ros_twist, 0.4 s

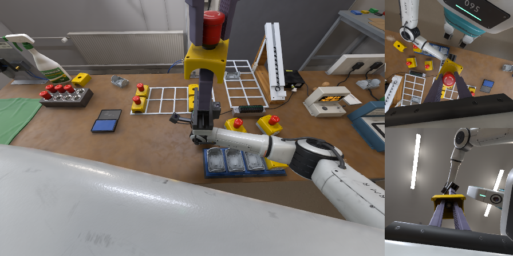R 363 38 426, 1 1 100, -98 -18 2, 25. L 364 38 463, -1 -1 -100, -59 81 0, 35. Base. Head 13 57. Camera 138 15 546, 53 12 -84, 22 -98 0

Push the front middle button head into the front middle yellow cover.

right_twist: {linear: {x: 0.000, y: -0.001, z: 0.002}, angular: {x: 0.02, y: 0.02, z: 2.06}}
right_gripper: {position: 0.015}
left_twist: {linear: {x: 0.001, y: 0.002, z: 0.001}, angular: {x: -0.01, y: -0.01, z: -1.33}}
left_gripper: {position: 0.025}
cmd_vel: {linear: {x: 0.000, y: 0.000}, angular: {z: 0.000}}
head: {pan: 0.00, tilt: 0.00}
